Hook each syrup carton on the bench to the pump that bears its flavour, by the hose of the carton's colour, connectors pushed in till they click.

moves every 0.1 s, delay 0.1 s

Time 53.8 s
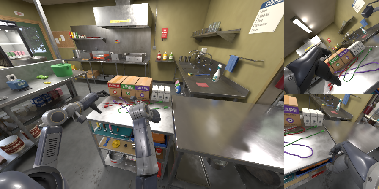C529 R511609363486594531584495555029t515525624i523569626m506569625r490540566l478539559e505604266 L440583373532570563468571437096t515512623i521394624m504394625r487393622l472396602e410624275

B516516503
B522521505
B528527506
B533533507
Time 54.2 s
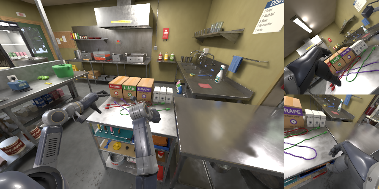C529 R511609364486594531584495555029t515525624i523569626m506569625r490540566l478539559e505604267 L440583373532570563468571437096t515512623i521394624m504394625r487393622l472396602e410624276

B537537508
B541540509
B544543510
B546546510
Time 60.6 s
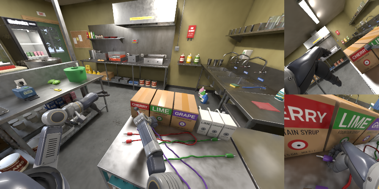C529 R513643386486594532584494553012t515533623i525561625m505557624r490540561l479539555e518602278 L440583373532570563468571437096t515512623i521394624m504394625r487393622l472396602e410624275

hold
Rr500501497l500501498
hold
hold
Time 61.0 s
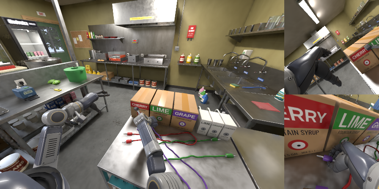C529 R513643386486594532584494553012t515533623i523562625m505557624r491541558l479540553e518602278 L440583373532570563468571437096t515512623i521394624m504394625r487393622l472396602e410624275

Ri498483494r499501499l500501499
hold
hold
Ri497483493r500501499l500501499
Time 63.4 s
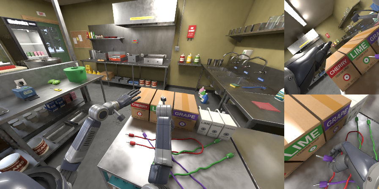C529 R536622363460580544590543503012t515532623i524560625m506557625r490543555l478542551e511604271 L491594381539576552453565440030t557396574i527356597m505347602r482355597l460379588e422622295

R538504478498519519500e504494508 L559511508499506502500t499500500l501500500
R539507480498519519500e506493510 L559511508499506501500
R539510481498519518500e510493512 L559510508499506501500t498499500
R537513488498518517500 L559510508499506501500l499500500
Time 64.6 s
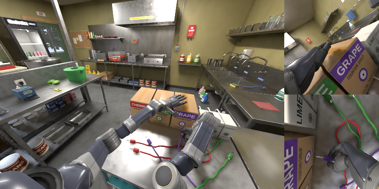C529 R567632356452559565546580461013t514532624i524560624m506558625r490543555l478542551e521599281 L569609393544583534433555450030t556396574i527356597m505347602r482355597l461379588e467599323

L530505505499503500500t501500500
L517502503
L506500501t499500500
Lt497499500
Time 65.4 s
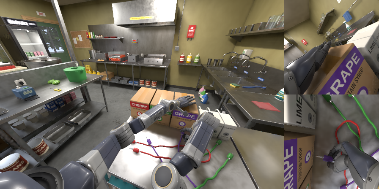C529 R566632356453559566546580461013t514532624i523560624m506558625r490543555l478542551e521599281 L581612395544584531431554452029t554396574i527356597m505347602r482355597l461379588e477594323

R500499498
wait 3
L499499498
L498499498
R499499499
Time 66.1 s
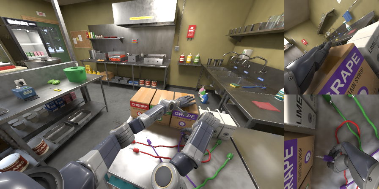C529 R566632356453559565546580461013t514531624i523560624m506558625r490543555l478542551e521599281 L581612395545584531431554452030t555396574i527356597m505347602r482355597l461379588e476594323

hold
hold
R502499504500496500500 L500500498
R504500509499492501500 L500501498
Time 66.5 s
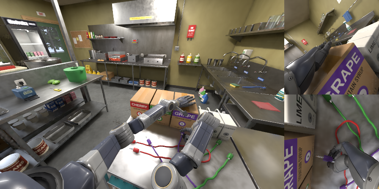C529 R567632357451559564547580462013t514532624i523560624m506558625r490543555l478542551e522599282 L581612395544584531431554452030t555396574i527356597m505347602r482355597l461379588e477594323

R505500511499492501500 L500502498
R505499510499493500500t505520493m499490495 L499503499
R503498507 L499503498500501500500
R502499505 L499503498
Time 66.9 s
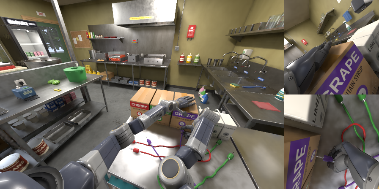C529 R568632361445560558550580466013t515532624i523560624m506558625r490543555l478542551e527597285 L581613395544584531431554452030t555396574i527356597m505347602r482355597l461379588e476594322

R501499504 L499502498
R502499504t505524491i498487495m500489494 L499502498
R502499505t505527490i498485495m500487493
R502499505t506530488i497484494m499486492 L500501498
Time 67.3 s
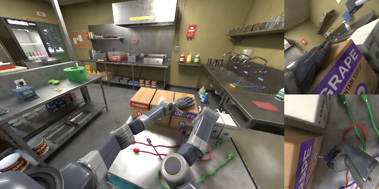C529 R569632364445560558550579466012t515532624i524560624m507557625r490543555l478542551e530595287 L581615395545584531431554452030t555396574i527356597m505347602r482355597l461379588e477595322

R501499503
Ll500501500
hold
hold
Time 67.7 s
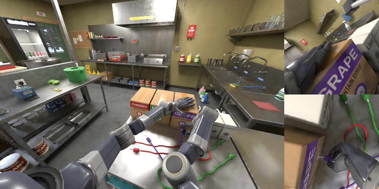C529 R569632365445560558550580466012t514532624i523560625m504557624r490543555l478542551e530595287 L581615395545584531431554452030t555396574i527356597m505347602r482355597l461381590e477595322

L499499498l499496495
hold
Rt507534484i498481492m501484491 L499501497
R501499501t508542475i497476488m500479487 L498508495
R502499504t508544474i496475488 L498515494
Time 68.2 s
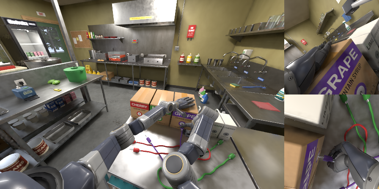C529 R569632365445560558550579466012t516532624i524560625m509557624r490543555l478542551e530595288 L581615395545584531431555453030t555396574i527356597m505347602r482355597l461380588e476596322

R502498507 L497520493
R502498509 L498523493
R502498511 L498522494
R503497514i495475487 L499521496t500500501
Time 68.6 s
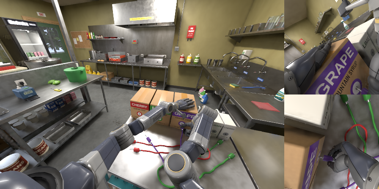C529 R570632367445560558550579465010t514533623i525560625m506557624r490543555l478542551e533594290 L580617394543586529429552452030t555396574i527356597m505347602r482355597l461379588e477596323

R504497515i495474487 Lt500500501
R506495515 Lt502501500
R505496515t509543474i497477489 Lt502501500
R502498514 Lt503501500
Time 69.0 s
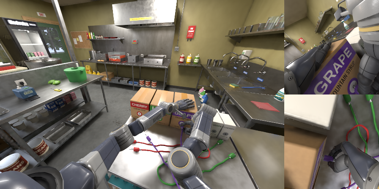C529 R571632371444561557550579464011t512534623i522561625m506558625r490543555l478542551e537592292 L580617394543586528430551451029t552395575i527356597m505347602r482355597l461379588e476596324

R501496514 Lt505502500
R501493513t509542474i489480491
R502492511 Lt504502500
R503492510 Lt505502500
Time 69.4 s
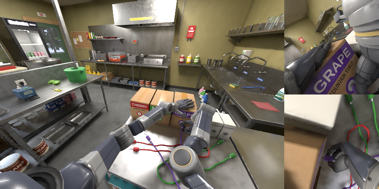C529 R571632373445561557549579463010t512535622i528561625m506559625r490543555l478542551e537591292 L580617394543586527430551450029t553395575i527356597m505347602r482355597l461379588e476596323

Ll499498497
R502496506i493475489 Ll499498496
R501498500 L499515498t505501499l499498496
R499500495 L500510500l500498496
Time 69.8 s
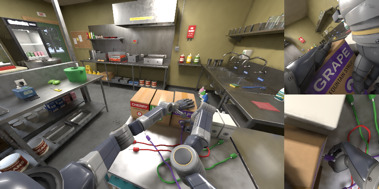C529 R571632373445561557549579464010t512536622i527562625m505560625r490543555l478542551e538590292 L580617394544586527430551450030t555396575i527356597m505347602r482355597l460379588e476596323

R499500495 L500501503l500501500
R499499496 L501494505t502501500
L501493504t500500501l500501500
R499499497500499500500 Lt498500501l499496495
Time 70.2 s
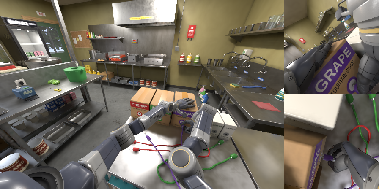C529 R571632371445560559550580465010t514536622i529562625m506559625r490543555l478542551e535592290 L581615395544585529430553452031t560397574i527356597m505347602r482355597l461381590e477595322

Lt496499501
hold
L499498497t499499500
Lt499499500l500498497
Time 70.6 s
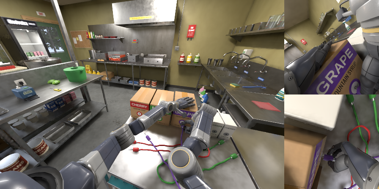C529 R571632371445560558550579466010t514536622i529562625m506559625r490543555l478542551e535592290 L581615395545584531431554452030t556396575i527356597m505347602r482355597l460379588e477595322

L501499506500497500500
Rm499478488 L503499523500493500500t501500500
L503503523500492500500t499500500
L501512508t499500500
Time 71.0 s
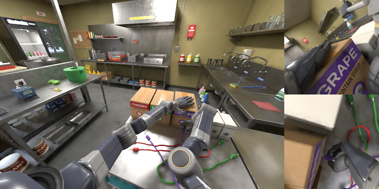C529 R571632371445560558550579465009t514536622i529562625m505558625r490543555l478542551e535592290 L582615402543584533434554448030t557396574i527356597m505347602r482355597l461379588e484590321

R500499498500500500500 L499498497500500500500t499500500
Lt499499500
Lt498499500
Lt499500500
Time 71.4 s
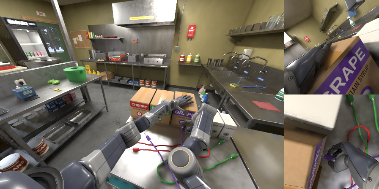C529 R571632371445560558550579465009t514536622i529562625m504558625r490543555l478542551e536592290 L582615403542584534435554447030t556396574i527356597m505347602r482355597l461379588e484590321

Ri490474488
Lt501500500
R500499499t508542474i490472488m500477486 L498502498
L498506499501499500500
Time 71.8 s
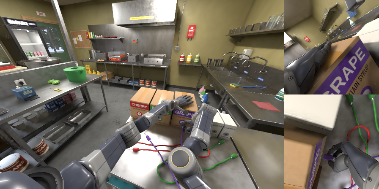C529 R571632371445560559550579465008t514537622i528563625m504556625r490543555l478542551e536592290 L582615403542584534435554447030t555396574i527356597m505347602r482355597l461379588e484590321

L498509498501498500500
Rt507542474i492469486m499476485 L498513496t501500500
L498513496
Lt499500500
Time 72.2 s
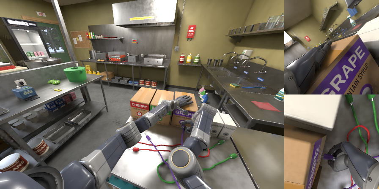C529 R572631372446560559550579466007t516539622i526565626m505555625r490543555l478542551e536592291 L582616403540585534435553446030t557396574i527356597m505347602r482355597l461379588e485590322

R498501499 L499512498t497499500
Ri493467486 Lt496499500
Lt499499500
Lt501501500
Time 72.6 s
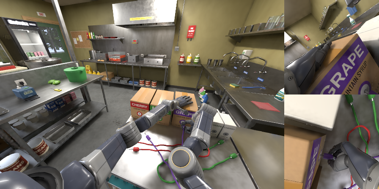C529 R571632372445560559550580466000t517541622i524564626m506548621r490543555l478542551e536592291 L581616404539586534434552445029t553395574i527356597m505347602r482355597l461379588e485589322

Rt506540474i494468486m499484490
Rt505540475i494470487 Lt501501500
Rt504536480i495472488m499488493r500500501l500500501 L501512497t499500500
Rt501516493i496485494m500502499r500499504l501498503 Lt501500500
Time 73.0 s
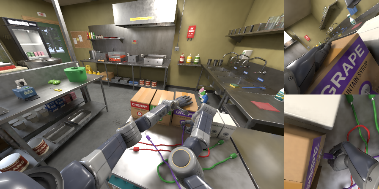C529 R572632372445560558550579465000t517541622i526564627m505548621r490543555l478542551e537592291 L581616404539585534435552445030t555396574i527356597m505347602r482355597l461379588e485589322

Rt499492501i499500498m501517503r500497508l501497505 Lt501500500
R501500500t498484502i501505499m501520504r500498505l500499504
Rt498481503i500504499m501520504l500499503
Rt499488501m500508501r500500502
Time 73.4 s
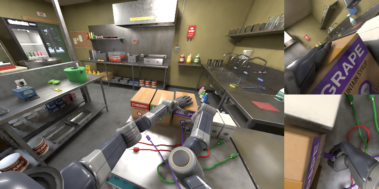C529 R572632372445560558550579466021t515531624i524568626m506565625r490540562l478540556e537592291 L581616404539586534434552445030t555396574i527356597m505347602r482355597l461379588e485589322

Rt500497500i499501499m500501500l500500502
Rr500500502l501500502
Rr500500502 L501511497
Ri500499500r500500502l500500502 L500511496
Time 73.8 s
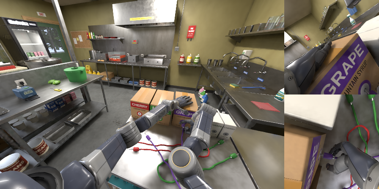C529 R572632372445560558550579466031t515524624i523570625m506569625r490540564l479539558e537592291 L581616404539586534434552445030t555396574i527356597m505347602r482355597l461379588e485590322

R500501500l500500501 L500511495
R500500498i500499501l500500501 L499511493
R499499495 L497511491
R499498493 L496511491l500501500
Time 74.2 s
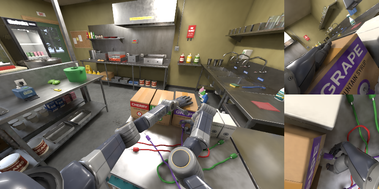C529 R571632371445560558550579465030t515524624i523569625m506569625r490540566l479539559e535592290 L581617402539586533434551445030t555396574i527356597m505347602r482355597l461379588e482591322

R499497491 L494510491
R499497491 L493510491
R498498492 L493510492l499496495
R498498494 L493510493l499495494
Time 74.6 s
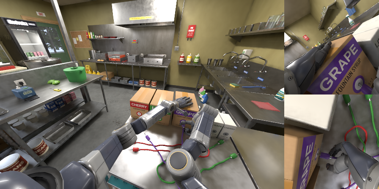C529 R571631368445560558550580466030t515524624i523569626m506569625r490540566l479539560e533593289 L579617399539586533434551445029t554396574i527356597m505347602r482355597l461381590e478594322

R498499497
Ll499498497
L496510498l500501500
Lt500500501
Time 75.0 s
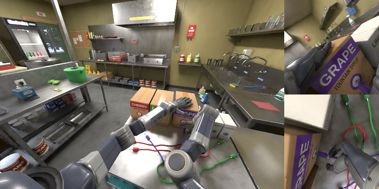C529 R571631367445560558550580466030t515524624i523569626m506569625r490540566l479539560e532594289 L579617398540585533435552445029t554396574i527356597m505347602r482355597l460379587e477596322

R500499499 Ll500498497
Lt501501500
hold
hold
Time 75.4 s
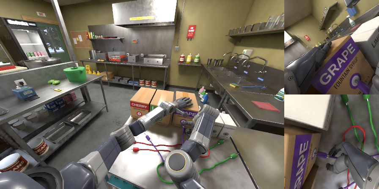C529 R571631367445560558550580465030t515524624i523569626m506569625r490540566l479539560e532594289 L578617398540585533435552445029t554396575i527356597m505347602r482355597l461380589e477596322

hold
L497510498t503501500
hold
hold
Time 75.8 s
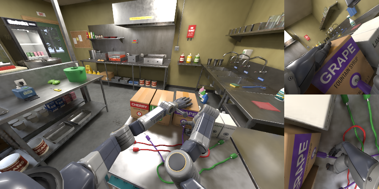C529 R571631367445560558550580465030t515524624i523569626m507569625r490540566l479539560e532594289 L578617398541585533435552445030t554396574i527356597m505347602r482355597l461380589e477596322

Lt501500500
hold
Lt499500500
Lt497499500
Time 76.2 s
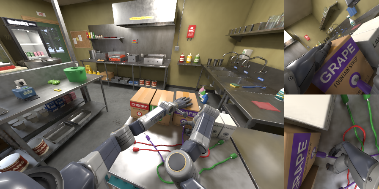C529 R571631367445560558550580466030t515524624i523569626m507569626r490540566l479539560e532594289 L578617398541585533435552445030t555396574i527356597m505347602r482355597l461380589e477596322

Rm499499499 Lt496499500
Lt496499500
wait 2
Rm500499500
Lt501500500
hold
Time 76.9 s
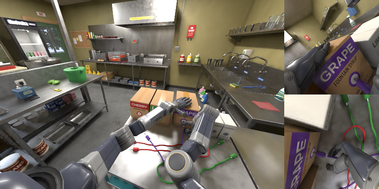C529 R571631367445560558550580466030t515524624i523569626m506569625r490540566l479539560e532594289 L578617398540585533435552445027t548394574i527356597m505347602r482355597l461379588e477596322

hold
Rm501499500
Lt502500500
hold
Lt503501500
Lt500501500
Rm499498499 Lt501501500
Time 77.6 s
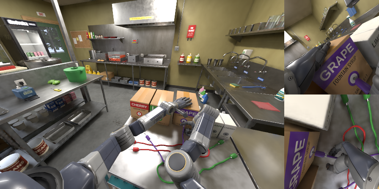C529 R571631367445560558550580466030t515524624i523569626m507569626r490540566l479539560e532594289 L578617398540585534435553445027t550394574i527356597m505347602r482355597l461379588e477596322

Lt505502500
Lt505502500
hold
hold
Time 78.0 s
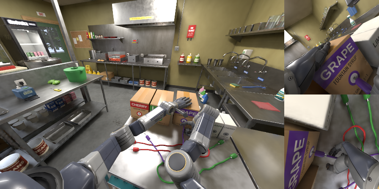C529 R571631367445560558550580466030t515524624i523569626m506569625r490540566l479539560e532594289 L578617398540585534436553445028t550395574i527356597m505347602r482355597l461379588e477596322

L497499497t502501501
L497490497t501500501
Rm500499500 L498485497
L499487497t503501500
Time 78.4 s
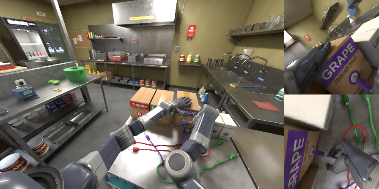C529 R571631367445560558550579465030t515524624i523569626m506568625r490540566l479539560e533594288 L578614397541585534435553445029t552395575i527356597m505347602r482355597l461379588e476596322

L499493498
Rm500499500
L500498499
Lt501500500
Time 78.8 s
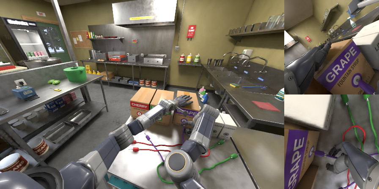C529 R571631367445560558550579465030t515524624i523569626m506569625r490540566l479539560e532594289 L578612397542584535436554446030t555396575i527356597m505347602r482355597l461379588e476596322

R501498497 L499498496
R508491491 L496491487l500501500
R515481484501499498500 L491484477500499500500e485507501
R516467474503494492500 L484480467497494498500
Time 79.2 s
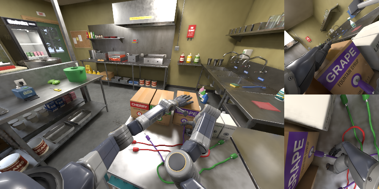C529 R573628364445560558550579466031t515524624i523569626m506570626r490540566l479539560e533593288 L577609394542584535436555446030t556396575i527356597m505347602r482355597l461380589e472598322

R513457467506488487500m500499499 L478480462494488497500l499496495
R510459469508485483500m500501500 L474486466493482496500
R510466474508483481500m500501500 L473494473491478496500
R512476480508483481500 L474499476490477495500
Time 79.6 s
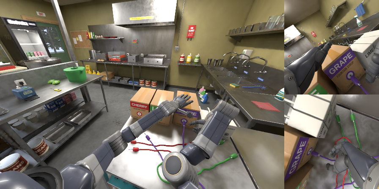C529 R580612352449566555571569484030t515524624i523569626m506568625r490540566l479539560e530597287 L567602380539584537452553430030t556396575i527356597m505347602r482355597l461380589e468609318

R513484485509483481500 L475499477490477495500
R513487487509483481500 L474499476490476495500e507508493
R512487488508483481500e503514494 L474499475490476496500
R512487487508484481500 L474500477490477496500
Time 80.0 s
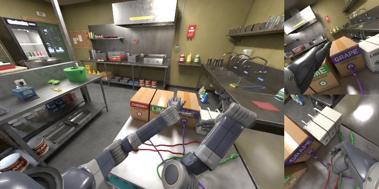C529 R585604345455573551588545513030t515524624i523569626m506569625r490540566l479539560e531603284 L555601370533587537486544411030t556396575i527356597m505347602r482355597l461380589e470613313

R512487487509484481500 L475502479490477496500
R513488487509483481500 L477509484490477496500
R513488487509483481500 L479516490490477496500
R513488487509484481500 L480523496490477495500
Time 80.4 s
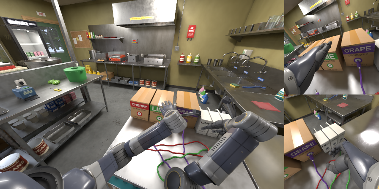C529 R592599340465578551590514540030t515524624i523569626m506569625r490540566l479539560e535610281 L544604362528589535522530407030t556396575i527356597m505347602r482355597l461380589e475615310

R512488487508484481500 L482528500490477495500
R512488487508484481500 L482529502490477496500
R512489488508484482500 L483528502491479496500
R511491489508486484500 L485526502492481496500
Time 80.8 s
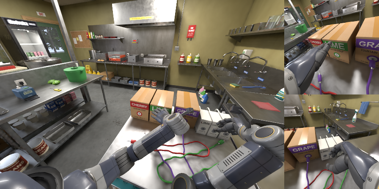C529 R598594335475581554577483561030t515524624i523569626m506569625r490540566l479539560e542615278 L535616363523592531555514418030t556396575i527356597m505347602r482355597l461380589e477618306

R508492490506488487500 L487521501494484497500
R504494494504493493500 L492511500496491498500
L497503500
R499500499500500500500
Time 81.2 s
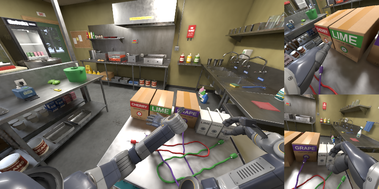C529 R601591332480580557564466570030t515524624i523569626m506569625r490540566l479539560e546617278 L531623363522594528570505429030t556396575i527356597m505347602r482355597l461380589e478619305

hold
hold
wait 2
L500499500
hold
